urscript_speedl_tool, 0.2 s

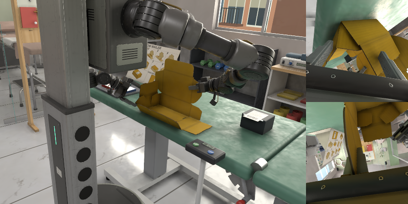R 220 405 1269, -65 34 68, -72 0 -69, 2. L -61 478 1307, 83 54 15, 28 -63 72, 101. Base. Camera 564, 2 36 93, 100 -5 0

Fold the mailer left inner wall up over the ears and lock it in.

speedl(in_tool([0.000, 0.000, 0.000, 0.00, 0.00, 0.00]), a=5) # right
rq_move(255) # right
speedl(in_tool([-0.002, 0.000, 0.005, 0.00, 0.00, 0.00]), a=5) # left
rq_move(21) # left
set_base([0.000, 0.000, 0.00])
